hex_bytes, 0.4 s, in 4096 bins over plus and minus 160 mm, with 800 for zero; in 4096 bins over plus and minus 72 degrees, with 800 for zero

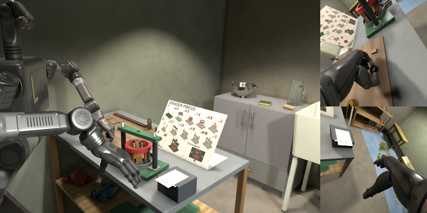R -127 443 703, 0 100 0, 100 0 -4, 96, tips 15 -12 123, 21 106 124, 4 106 125, -13 107 122, -28 104 102. L -303 618 1375, 0 100 0, -88 0 47, 13, tips 17 -26 107, 18 -65 108, 6 -44 73, -10 -40 65, -21 -39 58. Base. Camera 1434, 0 28 96, 100 -1 0

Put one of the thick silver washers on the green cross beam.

8008008008008008000008008008008008008008008008008008008008008008008067D4720800800800FFF7FF7ED7F97FF8147FD8017FF7DD8018017DE8067F37E3800800800
